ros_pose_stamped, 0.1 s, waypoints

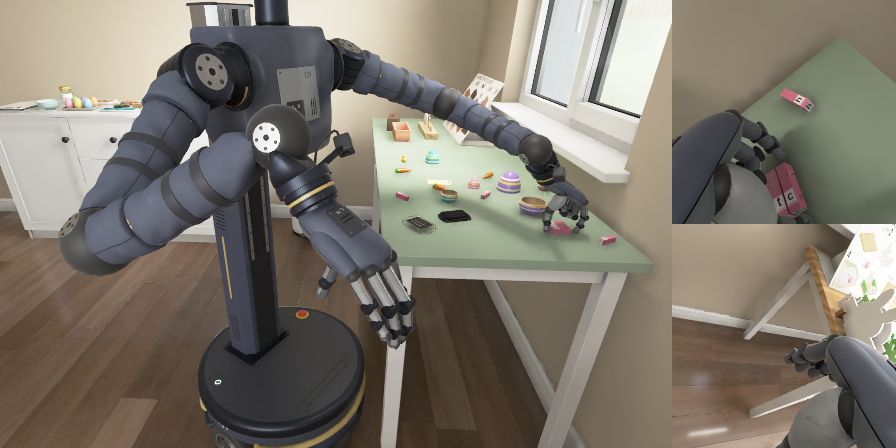R 509 -353 168, 0 0 -100, 100 0 0, 96, tips 15 -12 123, 21 106 124, 4 106 125, -13 107 122, -28 104 102. L 647 382 17, 0 -1 -100, -84 -54 1, 37, tips 14 -11 125, 15 -83 125, 6 -44 65, -10 -43 57, -22 -41 52. Base. Camera 715 -688 472, -53 73 -44, 81 59 0
right_pose: {position: {x: 0.5091, y: -0.3531, z: 0.1676}, orientation: {x: 0.707, y: 0.707, z: 0.000, w: 0.000}}
right_gripper: {position: 0.0960}
right_thumb: {thumb_x: 0.0149, thumb_y: -0.0120, thumb_z: 0.1231}
right_index: {index_x: 0.0211, index_y: 0.1056, index_z: 0.1242}
right_middle: {middle_x: 0.0039, middle_y: 0.1063, middle_z: 0.1253}
right_ring: {ring_x: -0.0125, ring_y: 0.1067, ring_z: 0.1216}
right_little: {little_x: -0.0282, little_y: 0.1043, little_z: 0.1022}
left_pose: {position: {x: 0.6467, y: 0.3820, z: 0.0165}, orientation: {x: 0.878, y: -0.478, z: 0.000, w: 0.004}}
left_gripper: {position: 0.0371}
left_thumb: {thumb_x: 0.0142, thumb_y: -0.0111, thumb_z: 0.1245}
left_index: {index_x: 0.0145, index_y: -0.0825, index_z: 0.1252}
left_middle: {middle_x: 0.0063, middle_y: -0.0439, middle_z: 0.0653}
left_ring: {ring_x: -0.0098, ring_y: -0.0426, ring_z: 0.0574}
left_little: {little_x: -0.0217, little_y: -0.0407, little_z: 0.0523}
base: {forward: 0.0000, left: 0.0000, turn_left: 0.000}

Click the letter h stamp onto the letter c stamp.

right_pose: {position: {x: 0.5098, y: -0.3533, z: 0.1681}, orientation: {x: 0.707, y: 0.707, z: 0.000, w: 0.000}}
left_pose: {position: {x: 0.6478, y: 0.3824, z: 0.0209}, orientation: {x: 0.878, y: -0.478, z: 0.000, w: 0.004}}
left_gripper: {position: 0.0401}
left_thumb: {thumb_x: 0.0147, thumb_y: -0.0088, thumb_z: 0.1245}
left_index: {index_x: 0.0150, index_y: -0.0845, index_z: 0.1251}
left_middle: {middle_x: 0.0063, middle_y: -0.0429, middle_z: 0.0724}
left_ring: {ring_x: -0.0098, ring_y: -0.0411, ring_z: 0.0629}
left_little: {little_x: -0.0212, little_y: -0.0394, little_z: 0.0566}
base: {forward: 0.0002, left: 0.0000, turn_left: 0.000}
